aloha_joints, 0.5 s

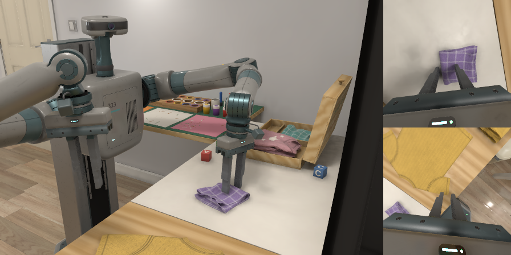R joints 125 76 -93 119 -70 110 -74, 434 -445 182, 8 0 -100, -86 -50 -7, 24. L joints 104 11 -100 88 -74 79 60, 602 -46 26, -2 -8 -100, -25 -96 9, 49. Torso joints 466. Base. Camera 980 -897 549, -49 80 -33, 85 52 -1
[1.815, 0.199, -1.752, 1.541, -1.285, 1.373, 1.042, 0.38, 2.190, 1.329, -1.618, 2.072, -1.216, 1.914, -1.295, 0.19, 0.466, 0.000, 0.000, 0.000]

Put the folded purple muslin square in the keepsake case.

[1.798, 0.200, -1.756, 1.552, -1.302, 1.347, 1.051, 0.24, 2.190, 1.329, -1.618, 2.072, -1.216, 1.914, -1.295, 0.19, 0.466, 0.000, 0.000, 0.000]
